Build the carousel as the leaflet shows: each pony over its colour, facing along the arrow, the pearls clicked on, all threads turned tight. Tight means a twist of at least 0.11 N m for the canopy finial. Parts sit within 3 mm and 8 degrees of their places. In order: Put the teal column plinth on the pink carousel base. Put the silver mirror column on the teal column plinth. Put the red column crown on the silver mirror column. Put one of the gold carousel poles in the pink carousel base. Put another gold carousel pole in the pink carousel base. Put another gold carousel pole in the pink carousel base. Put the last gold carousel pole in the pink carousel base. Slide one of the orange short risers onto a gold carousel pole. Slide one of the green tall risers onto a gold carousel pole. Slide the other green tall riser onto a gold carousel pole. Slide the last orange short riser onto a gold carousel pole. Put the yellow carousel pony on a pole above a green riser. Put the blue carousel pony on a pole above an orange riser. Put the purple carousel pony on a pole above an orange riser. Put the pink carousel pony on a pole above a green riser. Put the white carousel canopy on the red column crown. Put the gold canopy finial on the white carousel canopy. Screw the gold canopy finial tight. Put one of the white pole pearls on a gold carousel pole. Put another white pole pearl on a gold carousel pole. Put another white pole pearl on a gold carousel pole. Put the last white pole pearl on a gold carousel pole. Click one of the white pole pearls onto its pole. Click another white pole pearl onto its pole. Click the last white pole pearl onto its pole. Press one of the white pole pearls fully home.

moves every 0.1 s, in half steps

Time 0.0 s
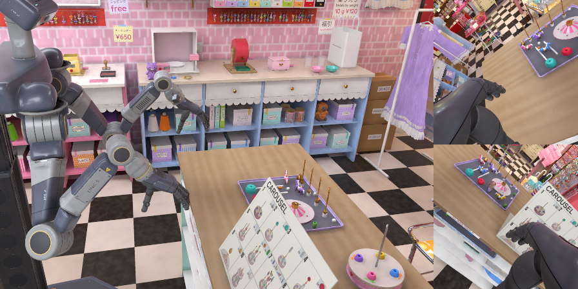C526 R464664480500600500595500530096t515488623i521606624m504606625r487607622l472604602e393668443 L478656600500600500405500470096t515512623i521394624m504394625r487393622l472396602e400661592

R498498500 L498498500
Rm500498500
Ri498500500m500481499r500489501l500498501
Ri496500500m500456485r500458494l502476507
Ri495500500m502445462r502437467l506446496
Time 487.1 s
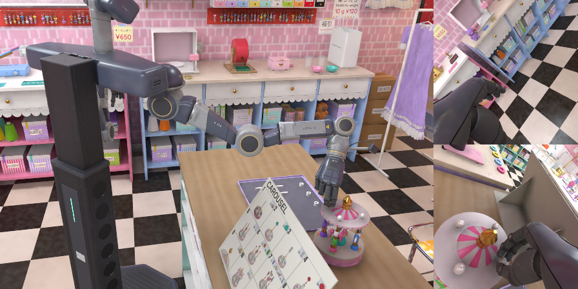C526 R593669498500600500454500411007t515536624i524557625m506559625r490541561l478540555e529631529 L382658686500600500484500401096t515512623i521394624m504394625r487393622l472396602e377673624

R496500501
R496502501
hold
hold
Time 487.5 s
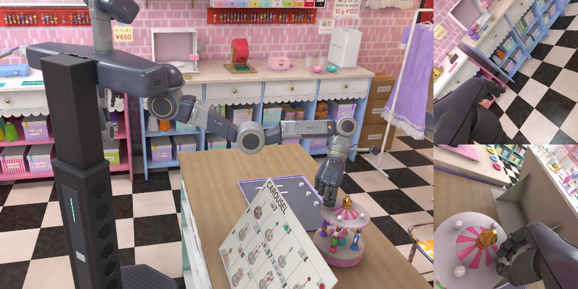C526 R593670498500600500452500413007t515536624i524557625m506559626r490541561l478540555e529630529 L382658686500600500484500401096t515512623i521394624m504394625r487393622l472396602e377673624

hold
Rt500502500i499499500m500498500
Rt499500500i500499500m500499500
R498496498t500499500i500501500m500501500
R498494498t500497500i500503500m500503500
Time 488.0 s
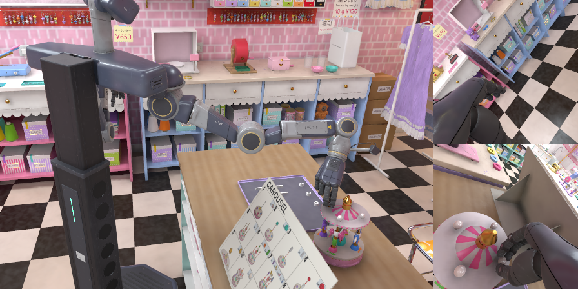C526 R593670498500600500452500412010t515534625i524558625m506560626r490541561l478540555e529630529 L382658686500600500484500401096t515512623i521394624m504394625r487393622l472396602e377673624

R496490501t500496500i500504500m500504500
R496488501t500495500i500506500m500505500r500500501l500500501
R496484499m500503499r500500502l500500502
R498480498
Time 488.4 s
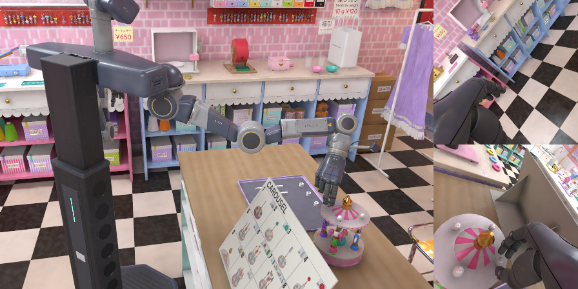C526 R593667498500600500452500412020t515530625i524564625m506565625r490541563l478540556e529630529 L382658686500600500484500401096t515512623i521394624m504394625r487393622l472396602e377673624

R498486498r500500502l500500502
Rr500500502
Rr500500502
Rr500500502l501500501
R496496503
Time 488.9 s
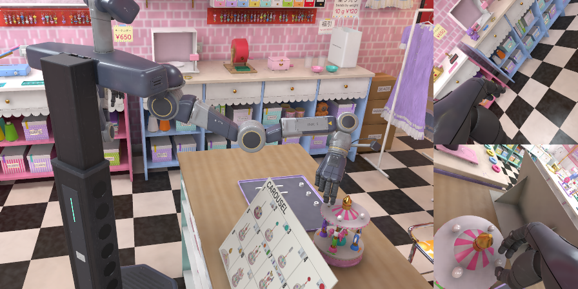C526 R593666498500600500452500412021t515529625i524564625m506565625r490540565l478540558e530629529 L382658686500600500484500401096t515512623i521394624m504394625r487393622l472396602e377673624

R496484515499500496500
R498474531497502490500l500499501
R499482551492502485500
R500496571489502481500
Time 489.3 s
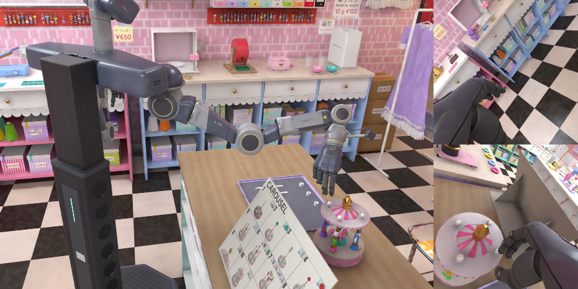C526 R594663507508600496451500413021t515529625i524564625m506565625r490540566l478539559e528633532 L382658686500600500484500401096t515512623i521394624m504394625r487393622l472396602e377673624

R502512587487504478500e484542557
R503522591484504476500
R502528587487504478500
R501528579489504479500
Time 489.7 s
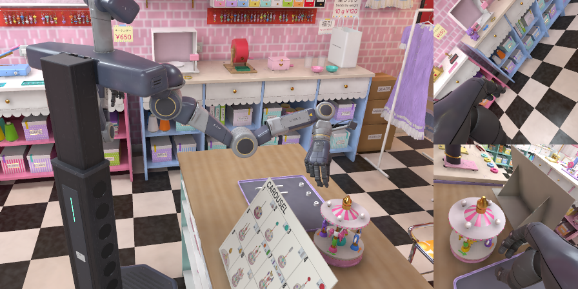C526 R595668526525596485448500415021t515529625i524564625m506565625r490540566l478539559e524642544 L382658686500600500484500401096t515512623i521394624m504394625r487393622l472396602e377673624

R501528566489502481500
R500528557490502485500
R500526544494502489500
R498522531497500492500
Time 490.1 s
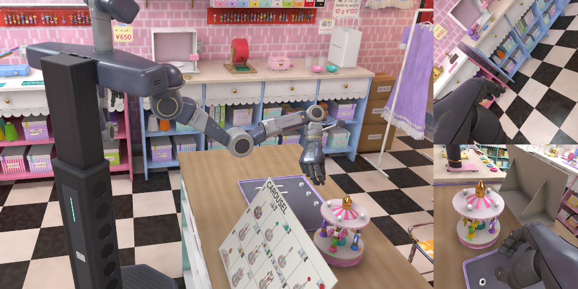C526 R596674537535591478447500415021t515529625i524564625m506565625r490540566l478539559e521645551 L382658686500600500484500401096t515512623i521394624m504394625r487393622l472396602e377673624

R498512514497500496500
hold
R498498498
hold
Ri500501500
Rt500495501i500506502m500502501r500499501
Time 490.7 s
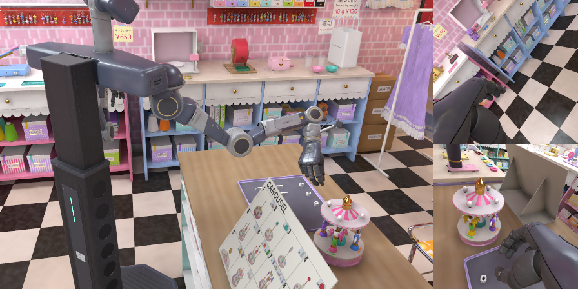C526 R596675539535591477447500415021t515529625i524565625m506565625r490540566l478539559e520646552 L382658686500600500484500401096t515512623i521394624m504394625r487393622l472396602e377673624

Rt500483502i499520503m500513502r500498512l501498506
Rt500469501i498529501m499525503r498509538l501500526
Rt500466498i497532497m498529501r496542553l497524545
Rt501475496i498522496m498528498r496567539l492559538
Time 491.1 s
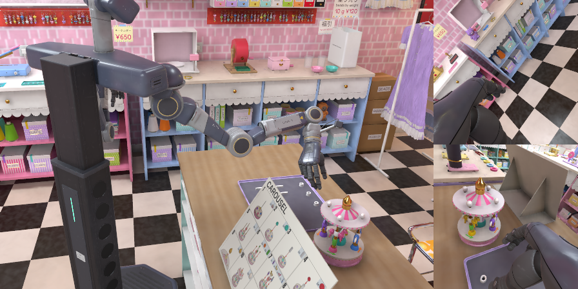C526 R596675538535591477447500415076t515500626i522595627m505589628r488550606l479540588e520646552 L382658686500600500484500401096t515512623i521394624m504394625r487393622l472396602e377673624

Rr498551516l493562515
Rr502528500l496540496
Rr502510499l500513495
Rl500505498
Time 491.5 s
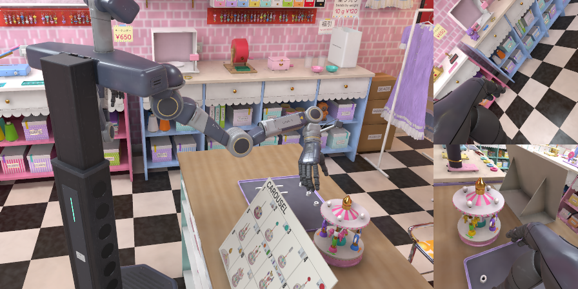C526 R596675538535591477447500415096t515488623i521606624m504606626r488605622l472602604e520646552 L382658686500600500484500401096t515512623i521394624m504394625r487393622l472396602e377673624

hold
Rl500502499
hold
hold
hold
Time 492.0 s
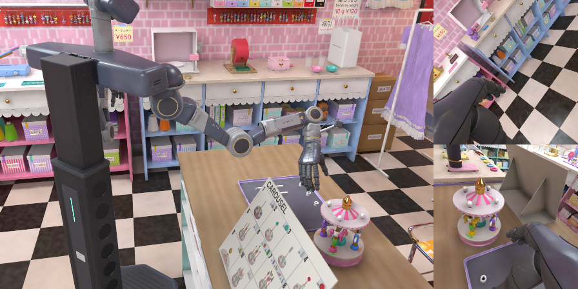C526 R596675538535591477447500415096t516488623i521606624m504606626r488607622l472604602e520646552 L382658686500600500484500401096t515512623i521394624m504394625r487393622l472396602e377673624

hold
hold
hold
hold
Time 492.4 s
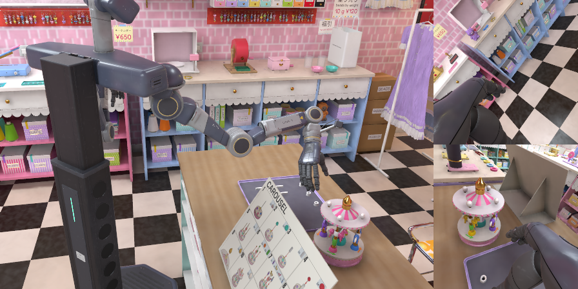C526 R596675538535591477447500415096t516488623i521606624m504606626r488607622l472605602e520646552 L382658686500600500484500401096t515512623i521394624m504394625r487393622l472396602e377673624

hold
hold
hold
hold
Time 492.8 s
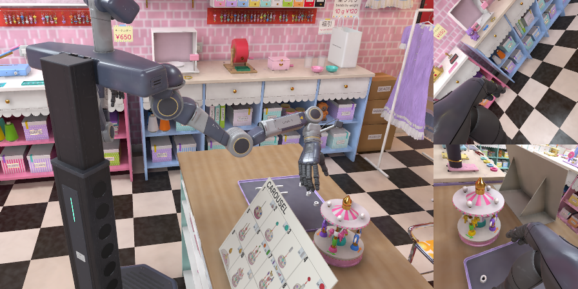C526 R596675538535591477447500415096t516488623i521606624m504606626r488607622l472605602e520646552 L382658686500600500484500401096t515512623i521394624m504394625r487393622l472396602e377673624

done
